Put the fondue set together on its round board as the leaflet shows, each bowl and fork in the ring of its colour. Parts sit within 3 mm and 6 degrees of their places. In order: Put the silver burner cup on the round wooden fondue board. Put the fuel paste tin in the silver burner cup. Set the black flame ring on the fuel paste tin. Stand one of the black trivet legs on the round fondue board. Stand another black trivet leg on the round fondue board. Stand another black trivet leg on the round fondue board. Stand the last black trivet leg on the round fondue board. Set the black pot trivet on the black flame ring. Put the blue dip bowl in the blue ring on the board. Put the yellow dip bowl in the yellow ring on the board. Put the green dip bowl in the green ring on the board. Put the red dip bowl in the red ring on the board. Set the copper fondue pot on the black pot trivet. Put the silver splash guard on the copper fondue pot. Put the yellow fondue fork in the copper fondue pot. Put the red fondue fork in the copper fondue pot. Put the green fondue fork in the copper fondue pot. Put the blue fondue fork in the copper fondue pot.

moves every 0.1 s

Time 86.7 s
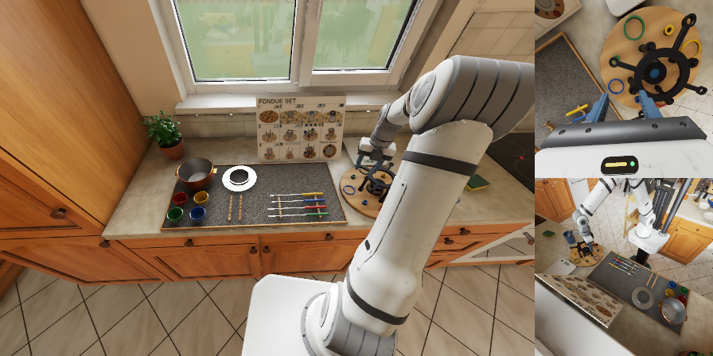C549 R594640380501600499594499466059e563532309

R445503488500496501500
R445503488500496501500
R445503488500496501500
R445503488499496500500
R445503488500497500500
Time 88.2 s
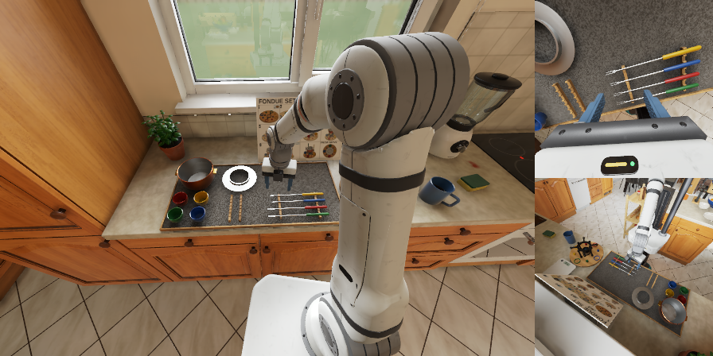C549 R508646361501600499599499486070e529524297

R444504488500496501500
R444503488500496501500
R445503489500496501500
R445504489500496501500
R444504489500497501500
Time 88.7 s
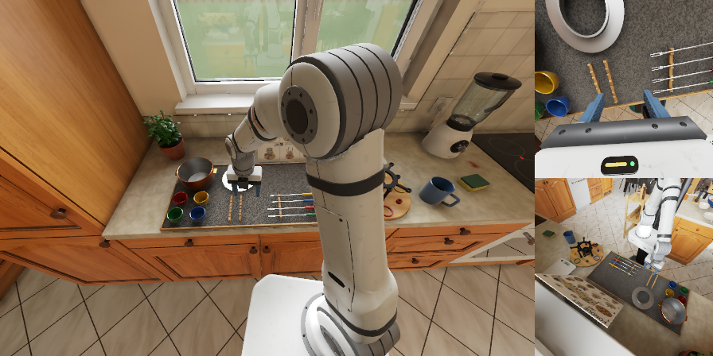C549 R479648355501600499600499494070e517527298

R444503488500497501500
R445503488500496501500
R445503488499496501500
R445504488499496501500
R446504488500496501500
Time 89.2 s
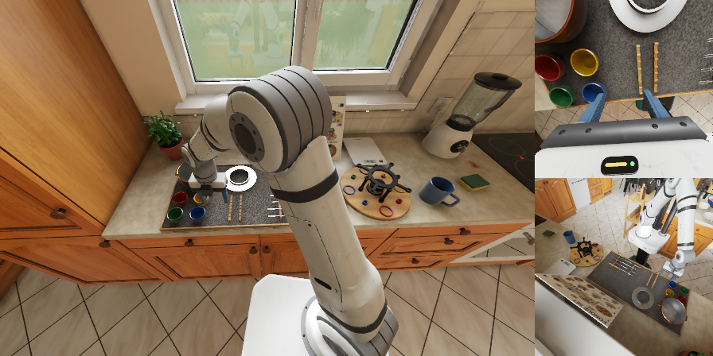C549 R451649349500600499600500500070e502533298

R451504489500497500500
R460505491500498500500
R476509495500498501500
R491512498
R499508500
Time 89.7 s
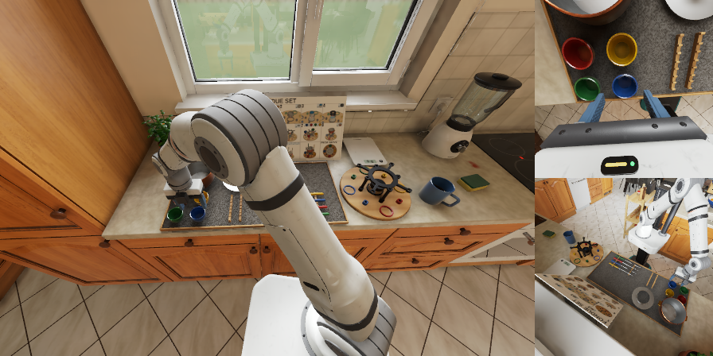C549 R434653345500600499600500504070e492539299

hold
hold
hold
hold
hold
R501507501
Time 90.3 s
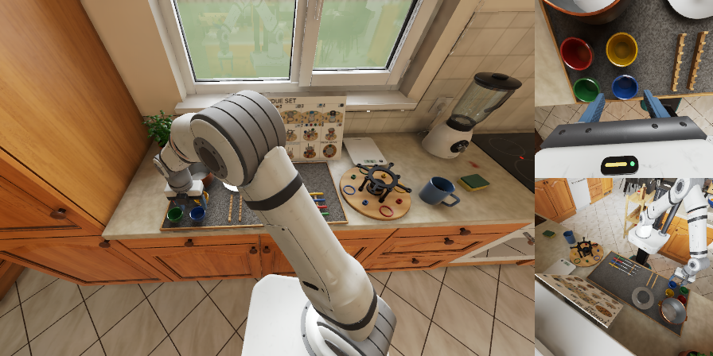C549 R434654345500600499600500504070e492540299

R502514501501501499500
R502516501
R501514500
R501513500
R501513500
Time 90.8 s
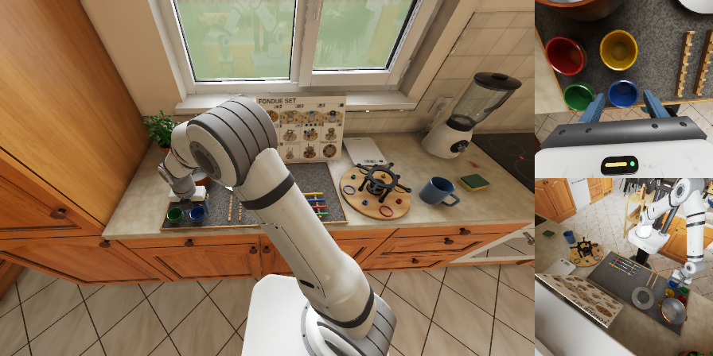C549 R434662345501600500600499503070e489543301

R500511501
R500509500
R500505500
R500502500
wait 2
R500500500500500500460
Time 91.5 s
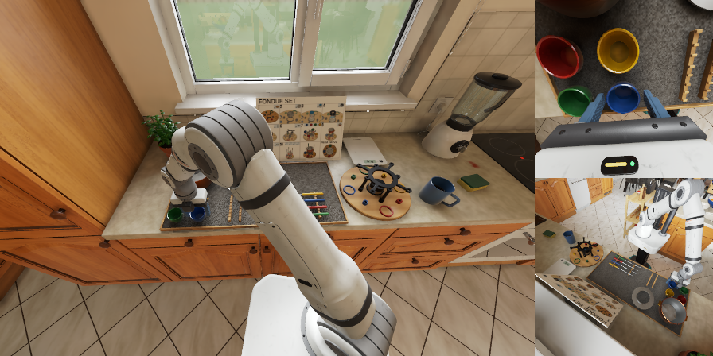C549 R435665346501600500600499503070e488544303

R500500500500500500460
R500500500500500500460
R500499500500500500460
R500499500500500500460
R500499500500500500490
R500500500500500500490
R500500500500500500490
hold
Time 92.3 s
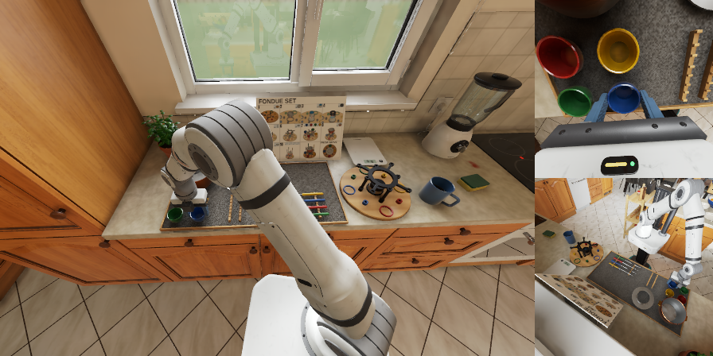C549 R434665346501600500600499503057e488544303

hold
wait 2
R500490500
R501480500
R502473500
R506474501500501500500
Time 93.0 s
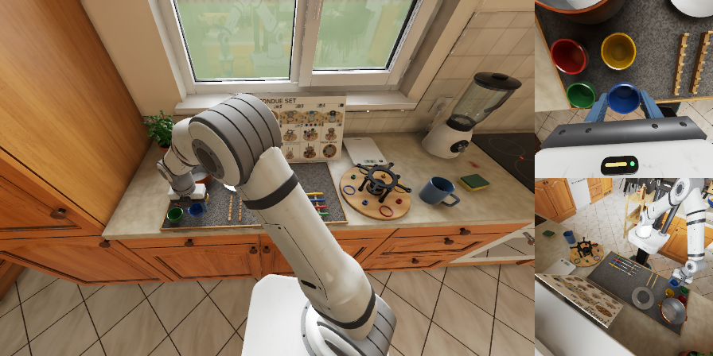C549 R435657346501600500600499503057e490541301

R518480504500504500500
R534487507500507500500
R547494509500509500500
R553497511500510500500
R555499511500510500500
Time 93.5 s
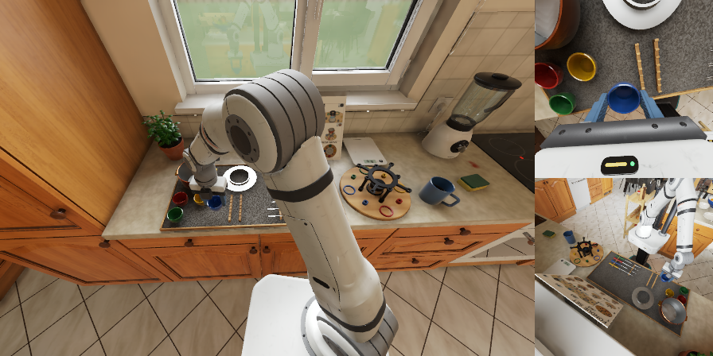C549 R456653350500600500599500489057e502534299

R555499511500510500500
R555499511500511499500
R555499511500511499500
R555499511500511499500
R556499512500510500500
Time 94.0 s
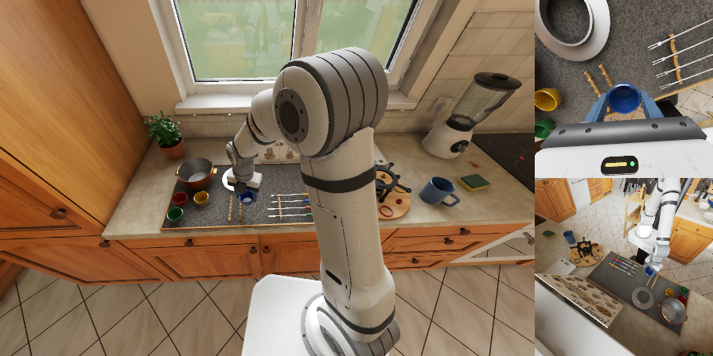C549 R484652356500600500595500470057e516528300

R556499512500510500500
R555499511500511499500
R555499511500511499500
R556499512500511499500
R556499512500510499500
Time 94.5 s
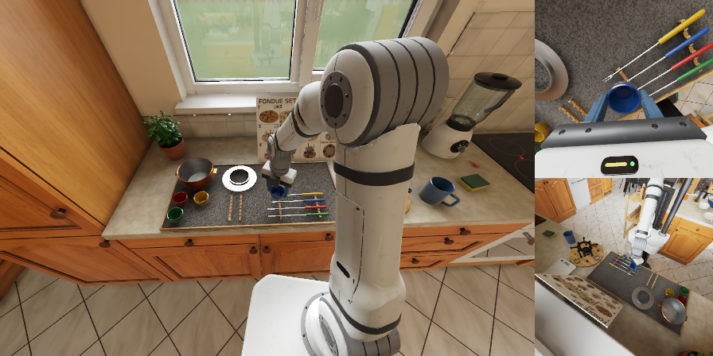C549 R513652362499600499588500452057e529526301

R556499511500510499500
R555499511500511499500
R556499511500511500500
R556499512500510500500
R556499512500510499500
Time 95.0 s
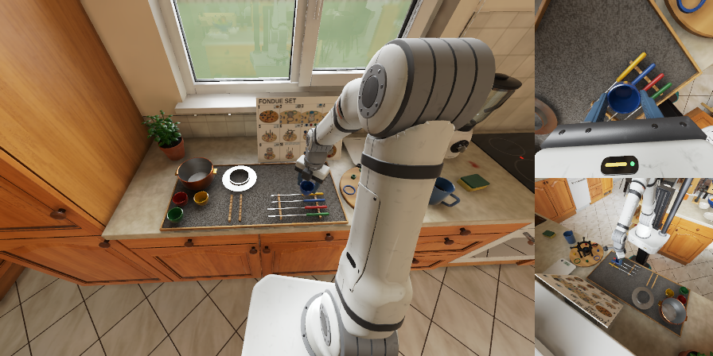C549 R542652367499600499577501436057e541526303

R555499512500511499500
R555499511500511499500
R556499511500511499500
R556499512500510499500
R555499512500510499500
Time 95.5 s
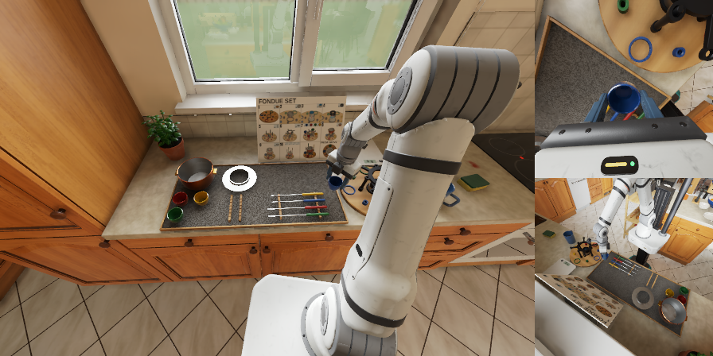C549 R571651373499600499563500423057e554529307

R554500511500510500500
R546505509500509500500
R535510507500507499500
R519514504500504499500
R506514502
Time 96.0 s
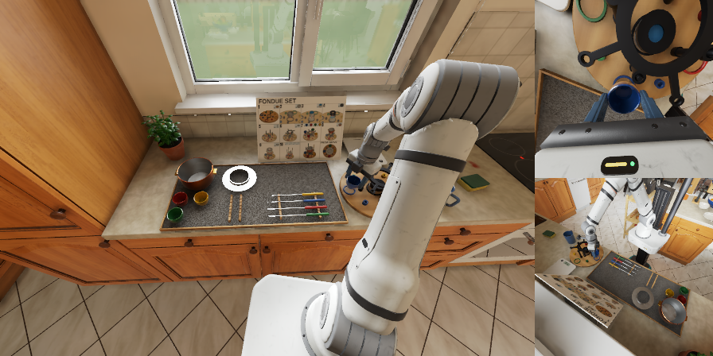C549 R589656377499600499553500415057e564535313

R500509500
hold
hold
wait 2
R500505500
R500511500
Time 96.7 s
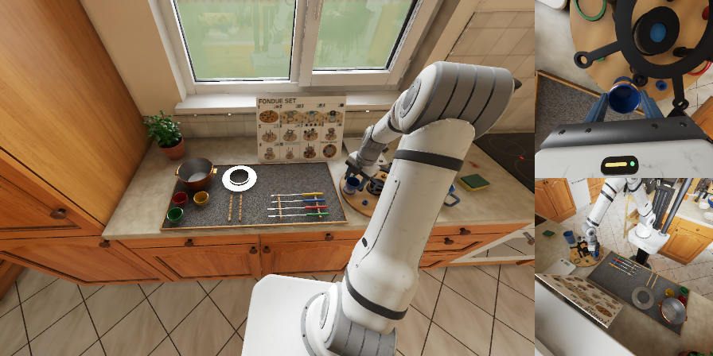C549 R589658377499600499553500415057e565536314

R500512500
R500509500
R500506500
R500505500
hold
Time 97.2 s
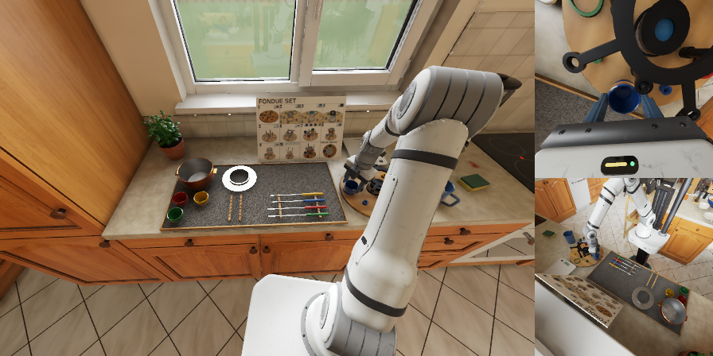C549 R589662377499600499553500415057e566538317

hold
hold
R500501499500500500512
hold
hold
hold
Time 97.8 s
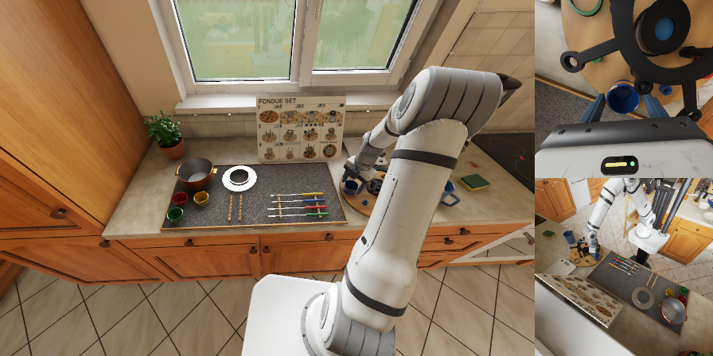C549 R589663377499600499553500416069e566538317

hold
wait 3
R500487500
R497476500
R483473499500497500500
R466480497500493500500
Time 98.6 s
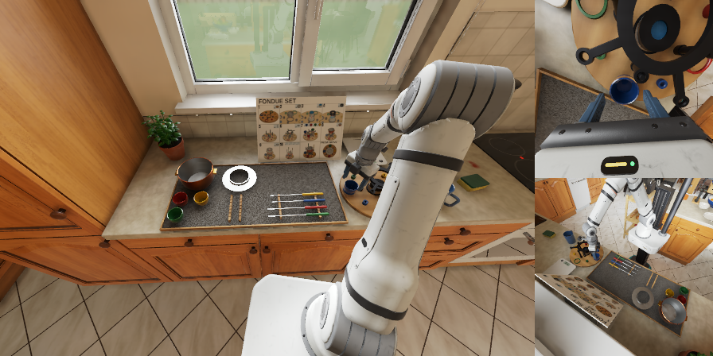C549 R586655377499600499555500416069e563534313

R453489497500491500500
R447496495500490500500
R445499495500489500500
R445499496500489500500
R445499496500489501500
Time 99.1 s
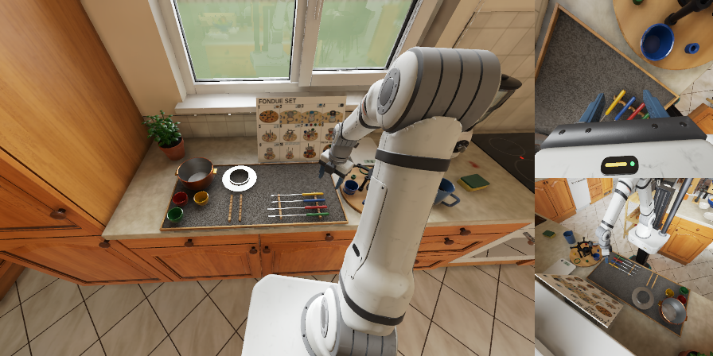C549 R560652375500600500569499428069e550530309

R445499495500489501500
R445499495500490501500
R444499495500490500500
R444500496500489500500
R445500496500489501500
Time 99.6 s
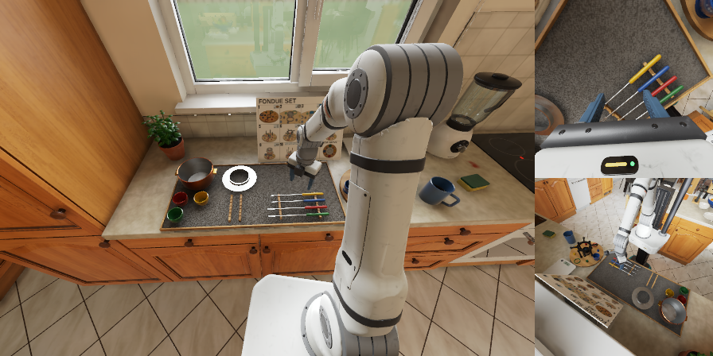C549 R531652372501600500582499442069e537528307

R445499496500490501500
R445499495500490501500
R444499495500489501500
R445500495500489501500
R445499496500489500500
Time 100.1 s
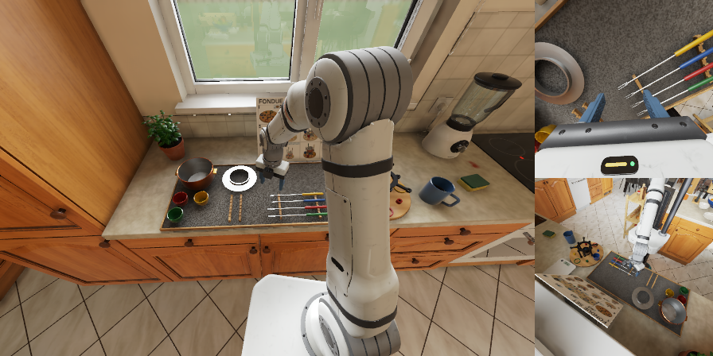C549 R502652370500600500591500459069e525530306

R445499495500490500500
R445499495500490501500
R445499496500489501500
R445499496500489501500
R444500495500490501500
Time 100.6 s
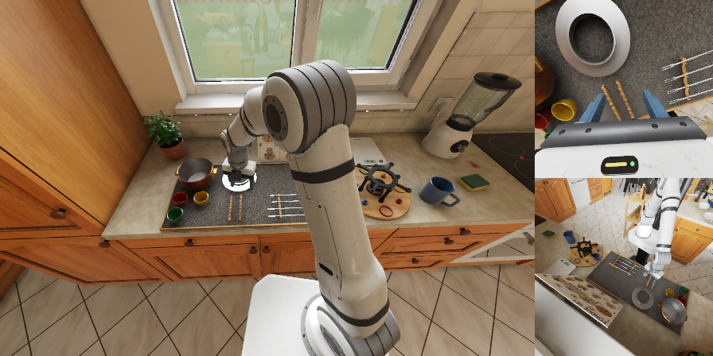C549 R473651368500600500597500478069e512534307

R445500495500490500500
R445499495500489500500
R445499495500489501500
R447500495500490501500
R452501496500491500500
